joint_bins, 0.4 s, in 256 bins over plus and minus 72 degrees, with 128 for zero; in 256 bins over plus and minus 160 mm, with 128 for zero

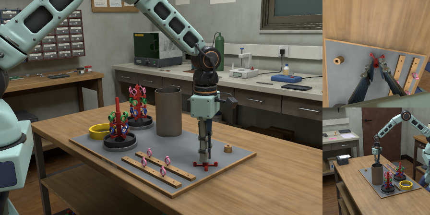R joints -3 44 -2 90 2 46 40, 580 14 52, 0 0 -100, -65 -76 0, 17. Torso joints 403. Base. Camera 215 -782 429, 27 93 -26, 96 -29 -3

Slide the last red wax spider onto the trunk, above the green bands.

122 118 127 135 129 132 136 30 128 128 128 128
